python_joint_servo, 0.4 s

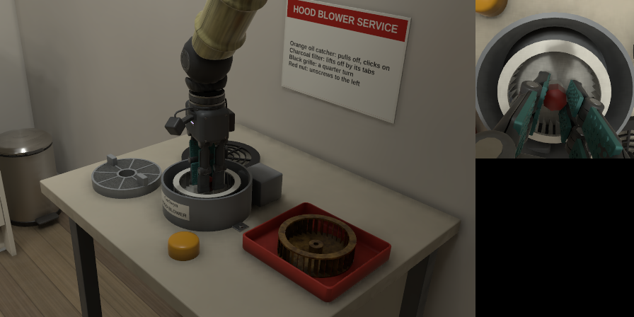R joints 103 26 34 98 98 40 -86, 718 -172 64, 0 0 -100, 53 85 0, 24. Torso joints 797. Camera 3 -684 532, 76 47 -44, 54 -84 2
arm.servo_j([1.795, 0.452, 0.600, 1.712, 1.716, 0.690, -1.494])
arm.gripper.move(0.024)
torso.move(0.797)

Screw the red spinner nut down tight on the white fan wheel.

arm.servo_j([1.821, 0.410, 0.546, 1.712, 1.763, 0.641, -0.655])
arm.gripper.move(0.014)
